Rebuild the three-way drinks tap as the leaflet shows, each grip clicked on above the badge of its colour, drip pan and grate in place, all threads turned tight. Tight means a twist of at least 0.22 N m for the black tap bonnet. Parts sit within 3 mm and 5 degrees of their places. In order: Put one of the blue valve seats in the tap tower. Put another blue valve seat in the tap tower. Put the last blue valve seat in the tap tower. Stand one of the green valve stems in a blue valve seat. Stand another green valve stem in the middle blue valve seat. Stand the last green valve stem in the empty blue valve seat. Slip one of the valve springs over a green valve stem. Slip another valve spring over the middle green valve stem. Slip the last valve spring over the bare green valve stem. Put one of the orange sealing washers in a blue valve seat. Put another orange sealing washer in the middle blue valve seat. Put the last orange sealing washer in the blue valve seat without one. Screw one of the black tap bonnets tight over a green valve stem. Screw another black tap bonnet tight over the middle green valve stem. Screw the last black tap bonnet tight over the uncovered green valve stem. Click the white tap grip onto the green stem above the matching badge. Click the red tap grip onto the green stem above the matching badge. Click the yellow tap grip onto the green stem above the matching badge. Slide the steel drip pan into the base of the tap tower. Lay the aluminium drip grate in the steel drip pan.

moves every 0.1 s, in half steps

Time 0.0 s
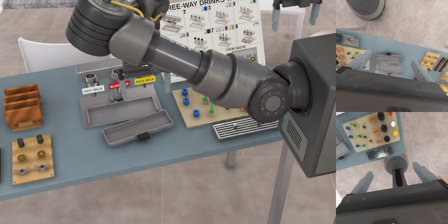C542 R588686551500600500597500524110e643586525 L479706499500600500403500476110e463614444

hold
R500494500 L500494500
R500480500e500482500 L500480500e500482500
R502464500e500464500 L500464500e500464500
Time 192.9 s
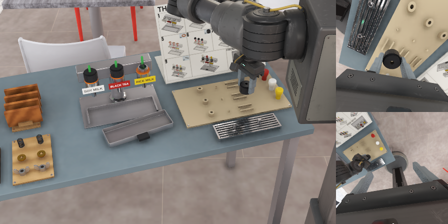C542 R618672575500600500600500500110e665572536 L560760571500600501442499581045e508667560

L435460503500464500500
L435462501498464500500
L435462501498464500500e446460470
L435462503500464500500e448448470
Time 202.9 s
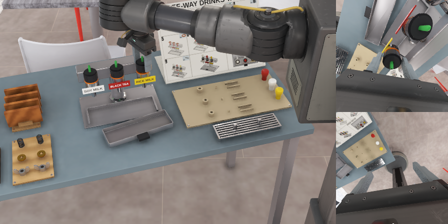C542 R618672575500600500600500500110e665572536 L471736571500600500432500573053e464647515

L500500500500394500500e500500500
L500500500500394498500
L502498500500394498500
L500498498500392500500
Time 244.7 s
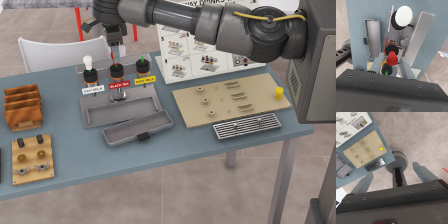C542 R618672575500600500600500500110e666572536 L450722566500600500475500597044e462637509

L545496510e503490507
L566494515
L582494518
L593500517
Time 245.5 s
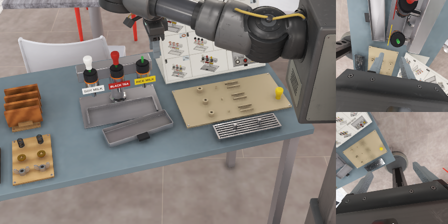C542 R618672575500600500600500500110e666572536 L485723573499600500475499597044e466634518

L604524509
L602530506
L600534506
L598534506e542506562
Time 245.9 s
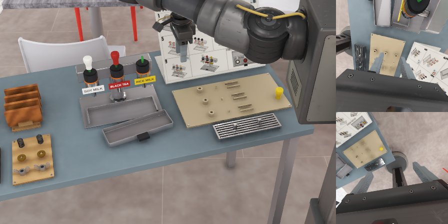C542 R618672575500600500600500500110e666572536 L507729574499600500475499597044e473635531

L600534506
L600532506
L602532506
L598532506
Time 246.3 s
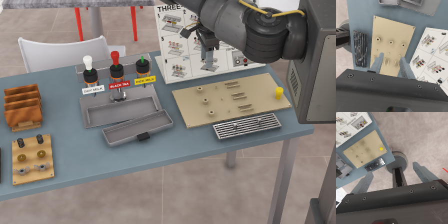C542 R618672575500600500600500500110e666572536 L529736576500600500475500597044e485638545

L598534506e568522562
L600534506e574520561
L598532506e581520558
Re498498498 L600532504
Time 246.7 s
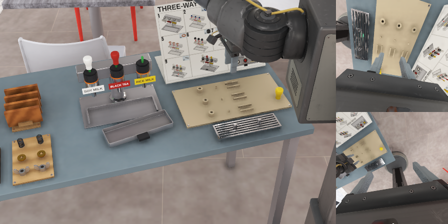C542 R618672575500600500600500500110e665572537 L550743577500600500475500597044e501643559

L602534504
L600534504
L598530508
L598532506e595528530
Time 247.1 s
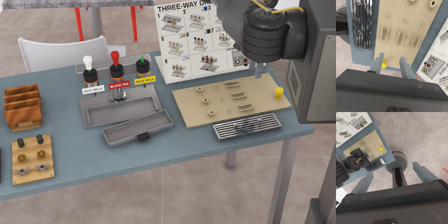C542 R618672575500600500600500500110e665572536 L572751578500600500475500597044e521651568

L598532506e596526524
L592538505e593532517
L578542505
L550544501
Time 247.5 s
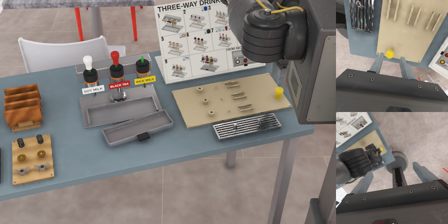C542 R618672575500600500600500500110e665572536 L592759580500600500475500597044e541658572

L520538501
L504524501
hold
hold
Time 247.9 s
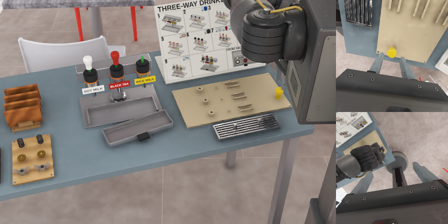C542 R618672575500600500600500500110e665572536 L594765580500600500475500597044e544662572

hold
Re499492506 L500514500
L500528500
L500538500
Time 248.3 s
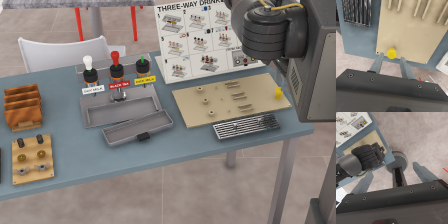C542 R618672575500600500600500500110e665571537 L594768580500600500475500597044e545664571

L498538500
L500532500
L502526500
L500516498
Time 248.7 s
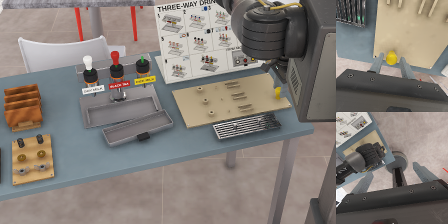C542 R618672575500600500600500500110e665571537 L594775580500600500475500597044e546669570

hold
hold
L500498500500500500460
L500500500500500500460
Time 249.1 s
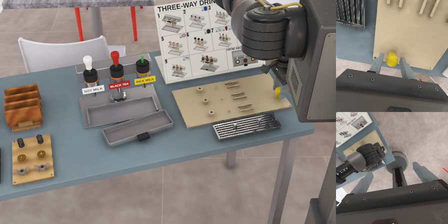C542 R618672575500600500600500500110e665571537 L594776580500600500475500597042e546670570

L502500500500500500460
L502500500500500500466
hold
hold
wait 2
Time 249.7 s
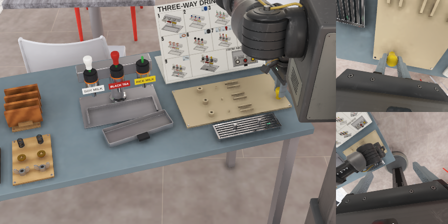C542 R618672575500600500600500500110e665571537 L594776580500600500475500597027e546670570

L496476499
L490454499
L464446497
L436446495e435450503
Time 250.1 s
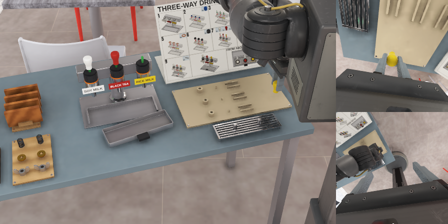C542 R618672575500600500600500500110e665571537 L589766579500600501475499597027e541664571

L418450494
L408454495
L406456493
L408458493
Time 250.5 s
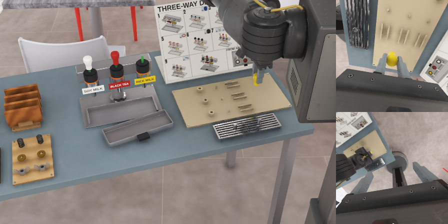C542 R618672575500600500600500500110e665572536 L570756578500600501475500597027e522655568

L408456495e415458470
L408456493e416456464
L406456493e419458460
L406458493
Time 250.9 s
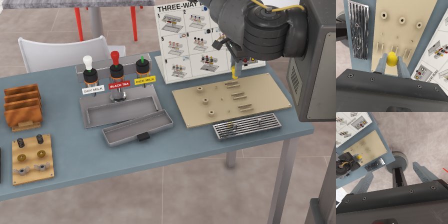C542 R618672575500600500600500500110e665571537 L550747577500600500475500597027e503645560

L408456495
L408456493
L408456493
L408456493e438468439
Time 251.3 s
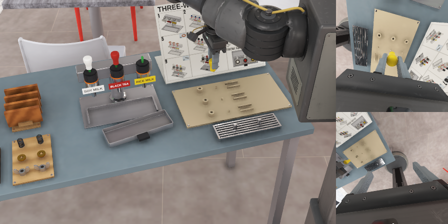C542 R618672575500600500600500500110e665571537 L529737575500600500475500597027e487639548

L408456493e441470435
L408456493e445476434
L408456493e451480434
L408458495e460482440
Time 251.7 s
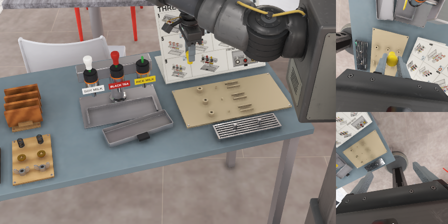C542 R618672575500600500600500500110e665571537 L509728574501600500475500597027e475633533

L408456495
L408456495
L408460493
L406466493
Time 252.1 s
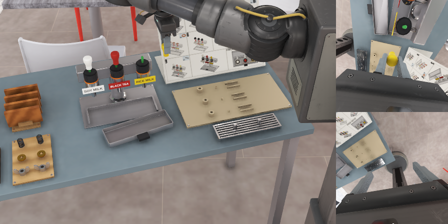C542 R618672575500600500600500500110e665572536 L489719573501600500475500597027e467631520

L406478495
L412490496e486500470
L434502497e492500483
L458510498e497502493
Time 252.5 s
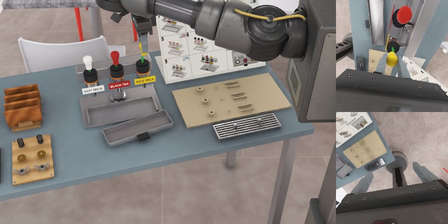C542 R618672575500600500600500500110e665571537 L472717571501600500475500597027e464632514

L482508499
hold
hold
hold
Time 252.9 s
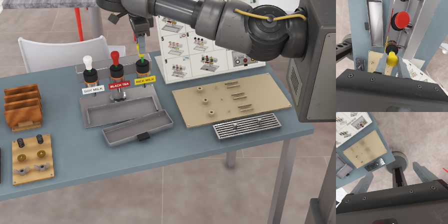C542 R618672575500600500600500500110e665571537 L471718571500600500475500597027e464632514

hold
hold
L502504500
L502510500
L502514500
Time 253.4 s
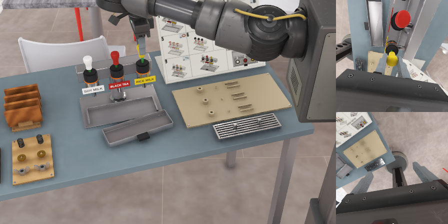C542 R618672575500600500600500500110e665571537 L471720572500600500475500597027e464632514

L500516500
L500516498
L500516500
L500514500
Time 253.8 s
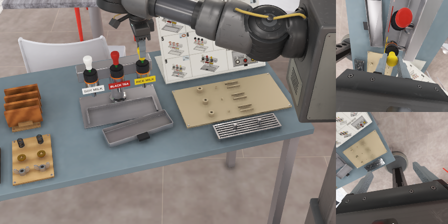C542 R618672575500600500600500500110e665571537 L471722572500600500475500597027e464634515

L500518498
hold
hold
L496510499
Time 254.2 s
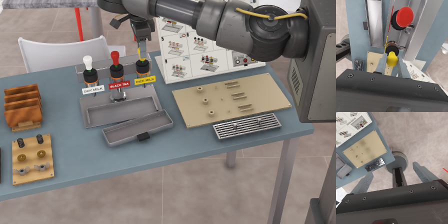C542 R618672575500600500600500500110e665571537 L471722571500600501475499597027e464634515

L498502500
L498496500
L498492500
L500490498
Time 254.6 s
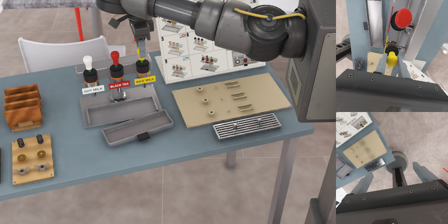C542 R618672575500600500600500500110e665571536 L471722572500600500475500597027e464634514

hold
hold
L502494498
L502496500500500500517
L502498500
